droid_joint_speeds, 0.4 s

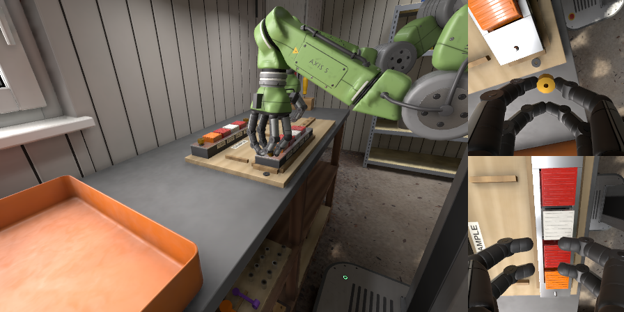R joints -31 -16 51 77 120 148 -29, 406 -5 962, 0 0 -100, -100 1 0, 28, tips 19 -22 131, 18 22 131, -18 22 131, -18 -23 131. L joints -3 -13 12 123 97 165 83, 365 211 951, 4 11 -99, -93 36 0, 17, tips 18 16 146, 18 -17 147, -18 -5 143, -18 6 143. Torso joints 822. Base. Camera 156 652 1152, 52 -75 -40, -83 -55 -6

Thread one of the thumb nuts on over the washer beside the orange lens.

[-0.01, 0.03, -0.02, -0.02, 0.01, -0.01, 0.02, 0.78, 0.000, 0.000, 0.000, 0.000, 0.000, 0.000, 0.000, 0.000, 0.000, 0.000, 0.000, 0.000, 0.07, 0.25, 0.42, -0.70, 0.10, -0.06, 0.01, 0.98, 0.000, 0.000, 0.000, 0.000, 0.000, 0.000, 0.000, 0.000, 0.000, 0.000, 0.000, 0.000, 0.000, 0.000, 0.000, 0.000]
